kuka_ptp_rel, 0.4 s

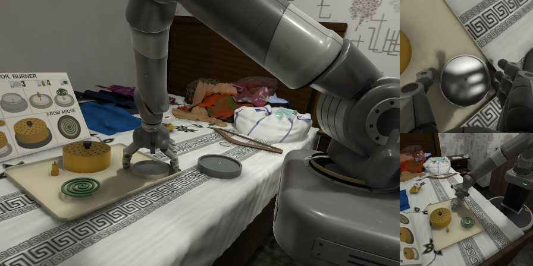R joints -19 57 -49 111 60 19 72, 585 -292 35, 19 -44 -88, -84 -54 9, 135, tips 0 -80 176, 30 78 178, 0 78 178, -30 78 178. Torso joints 503. Base. Camera 181 500 413, 28 -92 -28, -94 -32 12

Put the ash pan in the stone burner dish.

PTP_REL {A1 0.09, A2 0.03, A3 0.21, A4 0.05, A5 0.25, A6 -0.22, A7 -0.11}
GRIP(130.3)
SET_thumb({thumb_x 0.0, thumb_y 4.4, thumb_z -0.1})
SET_index({index_x 0.0, index_y -4.0, index_z 0.0})
SET_middle({middle_x 0.0, middle_y -4.0, middle_z 0.0})
SET_ring({ring_x 0.0, ring_y -3.3, ring_z 0.3})
